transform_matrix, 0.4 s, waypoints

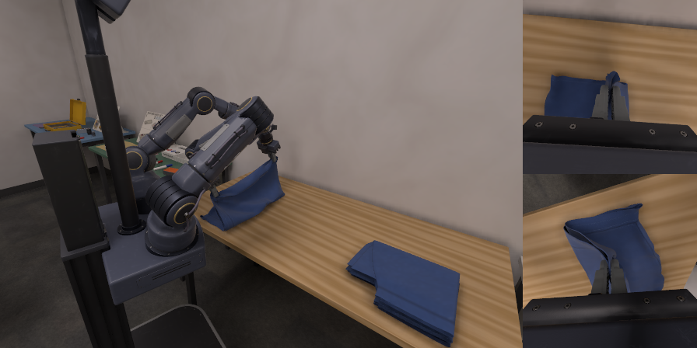R 312 70 951, 32 10 -94, -11 99 7, 3. L 700 155 1009, 45 12 -88, 26 -97 0, 5. Base. Camera -116 -846 1458, 55 74 -38, 81 -59 2
right matrix: -0.940 -0.112 0.322 0.312 -0.084 0.991 0.100 0.070 -0.331 0.066 -0.941 0.951; gripper: 0.003
left matrix: 0.853 0.256 0.455 0.700 0.225 -0.967 0.122 0.155 0.471 -0.002 -0.882 1.009; gripper: 0.005
base: 0.000 0.000 0.000

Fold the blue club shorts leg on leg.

right matrix: -0.941 -0.111 0.318 0.313 -0.083 0.992 0.101 0.067 -0.327 0.068 -0.943 0.951; gripper: 0.000
left matrix: 0.853 0.256 0.455 0.701 0.223 -0.967 0.126 0.150 0.472 -0.006 -0.882 1.009; gripper: 0.000
base: 0.000 0.002 0.000
